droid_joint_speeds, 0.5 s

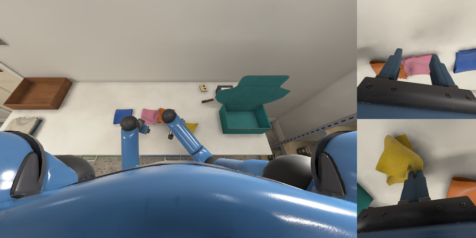R joints -42 8 102 -18 -115 39, 402 -14 63, 11 -28 -95, 10 96 -27, 4. L joints 1 -15 132 0 -101 -21, 381 222 97, 27 0 -96, 33 94 10, 56. Torso joints 716. Base. Head 0 63. Camera 93 0 801, 46 0 -89, 0 -100 0

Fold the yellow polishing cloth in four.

[-0.16, 0.10, -0.29, 0.00, 0.03, 0.16, 1.00, 0.00, 0.00, 0.00, 0.00, 0.00, 0.00, 0.40, 0.000, 0.000, 0.000, 0.000, 0.00, 0.00]
